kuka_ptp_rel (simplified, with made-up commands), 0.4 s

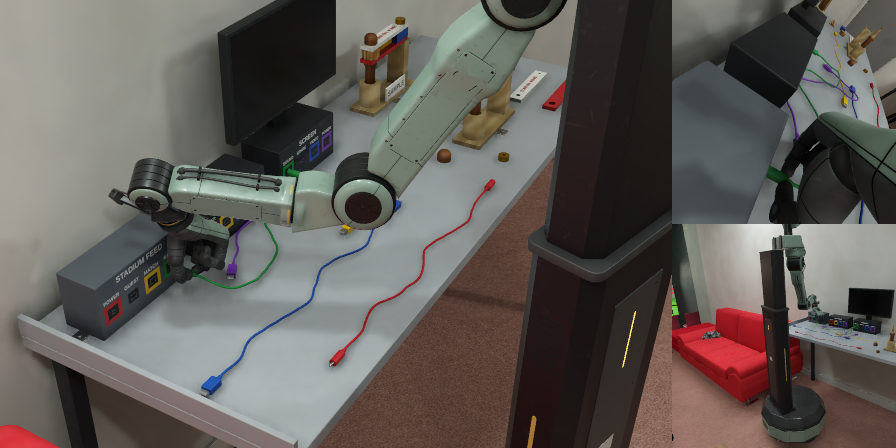R joints -42 25 71 -24 -110 117, 521 289 34, -4 17 -98, 15 -97 -17, 0, tips 22 43 128, 25 68 129, 8 54 76, -13 52 68. Torso joints 720. Base. Camera -642 1056 1073, 60 -58 -56, -70 -72 0

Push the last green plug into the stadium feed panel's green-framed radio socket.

PTP_REL {A1 0.39, A2 1.09, A3 -1.60, A4 0.20, A5 0.67, A6 0.47}
SET_thumb({thumb_x 0.0, thumb_y 1.5, thumb_z -0.2})
SET_index({index_x 0.5, index_y -1.2, index_z -0.1})
